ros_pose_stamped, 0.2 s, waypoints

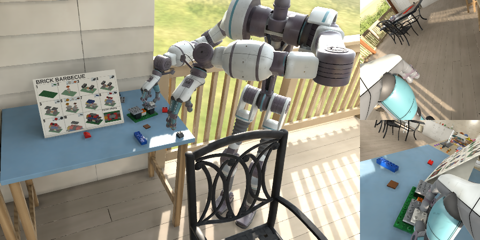R 291 -563 836, 10 18 -98, 94 -33 4, 13, tips 25 34 134, 26 80 136, 8 55 79. L 682 -127 1126, 0 0 -100, -100 0 0, 119, tips 21 14 152, 30 -130 154, 6 -130 154. Base. Camera 1585 393 1803, -72 -42 -56, -54 84 7
right_pose: {position: {x: 0.2910, y: -0.5625, z: 0.8360}, orientation: {x: -0.810, y: -0.577, z: -0.095, w: 0.044}}
right_gripper: {position: 0.0133}
right_thumb: {thumb_x: 0.0248, thumb_y: 0.0338, thumb_z: 0.1336}
right_index: {index_x: 0.0259, index_y: 0.0796, index_z: 0.1359}
right_middle: {middle_x: 0.0085, middle_y: 0.0554, middle_z: 0.0785}
left_pose: {position: {x: 0.6820, y: -0.1270, z: 1.1264}, orientation: {x: -0.707, y: 0.707, z: 0.000, w: 0.001}}
left_gripper: {position: 0.1190}
left_thumb: {thumb_x: 0.0214, thumb_y: 0.0135, thumb_z: 0.1519}
left_index: {index_x: 0.0299, index_y: -0.1296, index_z: 0.1536}
left_middle: {middle_x: 0.0058, middle_y: -0.1301, middle_z: 0.1545}
base: {forward: 0.0000, left: 0.0000, turn_left: 0.000}

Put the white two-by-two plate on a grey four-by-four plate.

right_pose: {position: {x: 0.2912, y: -0.5625, z: 0.8353}, orientation: {x: -0.810, y: -0.577, z: -0.094, w: 0.044}}
right_gripper: {position: 0.0150}
right_thumb: {thumb_x: 0.0248, thumb_y: 0.0326, thumb_z: 0.1337}
right_index: {index_x: 0.0260, index_y: 0.0811, index_z: 0.1359}
left_pose: {position: {x: 0.6821, y: -0.1271, z: 1.1262}, orientation: {x: -0.707, y: 0.707, z: 0.000, w: 0.000}}
